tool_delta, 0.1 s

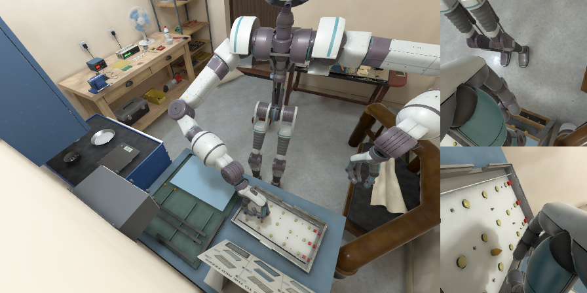R 69 936 371, -11 86 -50, 92 -10 -38, 6, tips 24 39 133, 26 77 135, 9 54 93. L 532 789 451, 7 89 -45, 28 -45 -85, 25, tips 22 -36 153, 30 -81 154, 6 -81 155. Base. Camera 992, -8 74 67, 99 10 0

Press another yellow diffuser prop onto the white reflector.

R493441484498496517501t500500500i500500499m500500500 L499499499500500500499t500500500i500500500m500500500 B500500500
